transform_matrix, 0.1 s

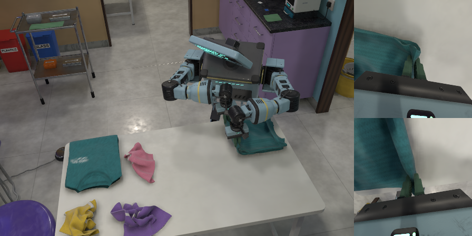R 411 26 870, -3 7 -100, 42 -91 -7, 8. L 582 110 868, -4 7 -100, 43 -90 -8, 7. Base. Camera 1890 215 2172, -72 -24 -65, -27 96 -5
right matrix: 0.909 0.417 -0.027 0.411 0.418 -0.906 0.070 0.026 0.004 -0.075 -0.997 0.870; gripper: 0.008
left matrix: 0.904 0.425 -0.037 0.582 0.427 -0.901 0.074 0.110 -0.002 -0.083 -0.997 0.868; gripper: 0.007
base: 0.000 0.000 0.000

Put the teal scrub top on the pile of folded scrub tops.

right matrix: 0.909 0.417 -0.017 0.408 0.418 -0.908 0.037 0.034 0.001 -0.041 -0.999 0.900; gripper: 0.007
left matrix: 0.905 0.426 -0.023 0.579 0.426 -0.903 0.046 0.117 -0.001 -0.052 -0.999 0.897; gripper: 0.005
